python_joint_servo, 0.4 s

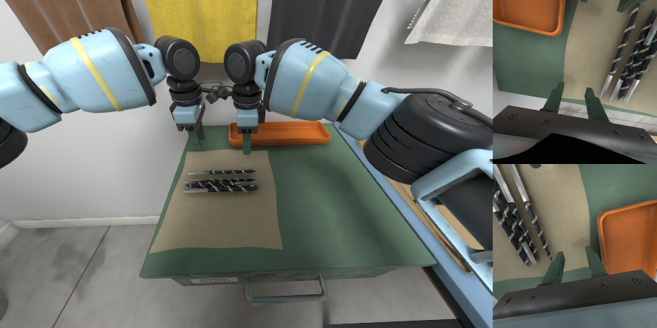R joints 131 2 -83 57 91 -99 -36, 619 -1 854, -1 0 -100, 100 3 -1, 40. L joints 138 23 -94 73 100 -93 -39, 624 135 860, 1 -1 -100, -100 -1 -1, 40. Torso joints 248. Base. Head 0 45. Camera 242 0 1150, 71 0 -71, 0 -100 0
right.servo_j([2.290, 0.036, -1.447, 0.995, 1.580, -1.725, -0.636])
right.gripper.move(0.040)
left.servo_j([2.405, 0.397, -1.642, 1.272, 1.745, -1.617, -0.685])
left.gripper.move(0.040)
torso.move(0.248)
base.move(0.000, 0.000, 0.000)
head.move(-0.002, 0.786)

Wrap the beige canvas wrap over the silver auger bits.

right.servo_j([2.296, 0.038, -1.472, 0.990, 1.596, -1.706, -0.643])
left.servo_j([2.391, 0.392, -1.644, 1.267, 1.735, -1.605, -0.686])
torso.move(0.250)
head.move(-0.003, 0.783)
